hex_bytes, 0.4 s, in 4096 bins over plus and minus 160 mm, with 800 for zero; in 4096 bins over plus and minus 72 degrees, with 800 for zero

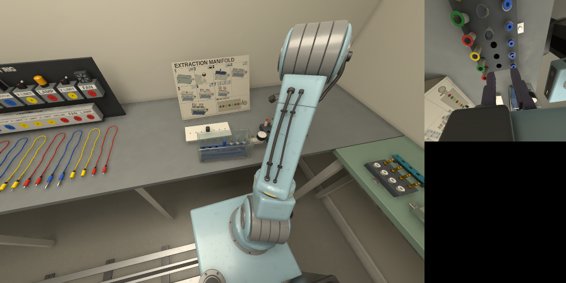R 346 469 529, -1 100 0, 19 0 -98, 25. Base. Head -15 52. Camera 608, 0 79 62, 100 0 0

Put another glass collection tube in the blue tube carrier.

A2E78CA507FE7FE7E9A84800800800800800
